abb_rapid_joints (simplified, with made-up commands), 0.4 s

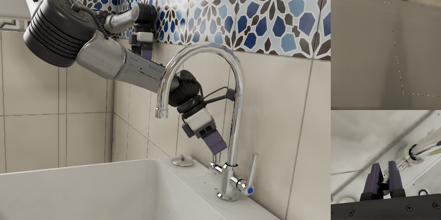R joints 1 63 -26 97 19 -55 68, 451 -553 964, 49 -38 -78, -53 -85 8, 13. L joints 66 17 -77 104 69 -100 83, 449 -4 1131, 0 0 -100, 0 -100 0, 94. Torso joints 543. Camera -20 -1191 1220, 43 87 -22, 90 -43 7
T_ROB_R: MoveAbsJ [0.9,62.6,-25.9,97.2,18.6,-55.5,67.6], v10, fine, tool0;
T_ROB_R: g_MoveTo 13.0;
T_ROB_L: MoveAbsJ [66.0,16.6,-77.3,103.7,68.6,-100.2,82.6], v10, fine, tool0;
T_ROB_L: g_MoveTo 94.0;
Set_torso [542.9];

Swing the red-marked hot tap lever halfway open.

T_ROB_R: MoveAbsJ [-11.8,59.9,-16.3,99.4,-0.1,-43.9,83.3], v150, fine, tool0;
T_ROB_R: g_MoveTo 0.4;
T_ROB_L: MoveAbsJ [66.0,16.6,-77.3,103.6,68.6,-100.2,82.6], v10, fine, tool0;
